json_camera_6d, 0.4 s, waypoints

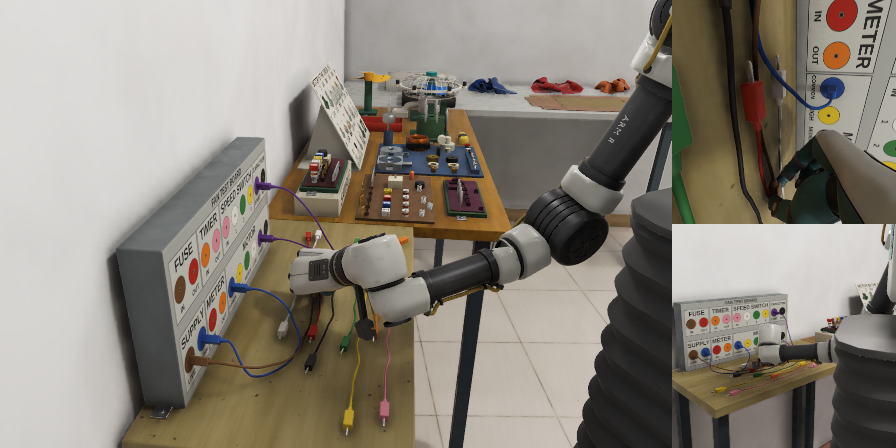R -41 119 990, 0 27 96, -100 0 0, 3, tips 15 33 124, 16 58 126, 6 43 74, -10 41 66, -22 39 60. Base. Camera 532, 0 -91 -42
{"arm": {"position": [-0.041, 0.119, 0.990], "rotation": [-0.005, 0.964, -0.267, -1.000, -0.004, 0.002], "gripper": 0.003, "thumb": [0.015, 0.033, 0.124], "index": [0.016, 0.058, 0.126], "middle": [0.006, 0.043, 0.074], "ring": [-0.010, 0.041, 0.066], "little": [-0.022, 0.039, 0.060]}, "base": [0.000, 0.000, 0.000]}

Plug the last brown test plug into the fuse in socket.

{"arm": {"position": [-0.041, 0.119, 0.991], "rotation": [-0.005, 0.964, -0.267, -1.000, -0.005, 0.002], "gripper": 0.000, "thumb": [0.016, 0.045, 0.121], "index": [0.018, 0.044, 0.122], "middle": [0.006, 0.043, 0.071], "ring": [-0.010, 0.041, 0.063], "little": [-0.021, 0.039, 0.057]}, "base": [0.000, 0.000, 0.000]}
